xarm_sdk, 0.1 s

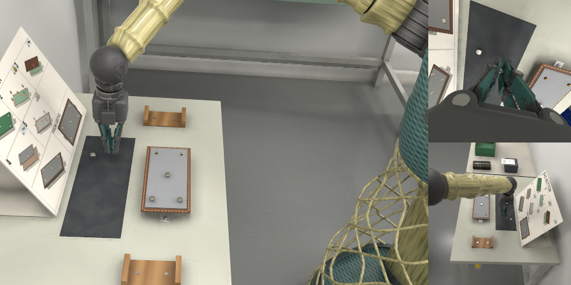R 846 -407 63, 1 0 -100, -90 43 -1, 8. Base. Camera 1141 586 918, -40 -66 -63, -89 45 9
arm.set_servo_cartesian([845.7, -407.0, 63.3, -179.6, 0.3, -115.7])
arm.set_gripper_position(58)
base.move(0.0, 0.0, 0.0)

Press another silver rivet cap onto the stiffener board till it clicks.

arm.set_servo_cartesian([817.1, -393.7, 71.6, -179.8, 0.3, -115.8])
arm.set_gripper_position(0)
